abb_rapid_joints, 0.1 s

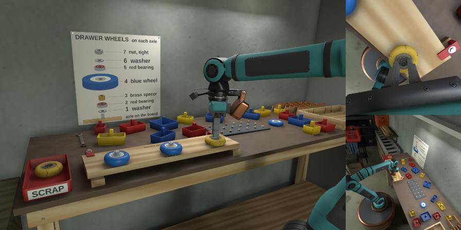R joints -11 -27 124 0 83 140, 377 60 82, 0 0 -100, 78 -63 0, 19. Base. Camera -185 670 345, 78 -58 -24, -59 -80 1
MoveAbsJ [-10.8,-27.0,124.2,0.0,82.6,140.0], vmax, fine, tool0;
g_MoveTo 19.0;
Set_base [0.0,0.0,0.0];

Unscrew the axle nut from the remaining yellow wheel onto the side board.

MoveAbsJ [-10.8,-26.9,124.1,0.0,82.7,140.0], vmax, fine, tool0;
g_MoveTo 0.0;
Set_base [0.0,-0.1,0.0];
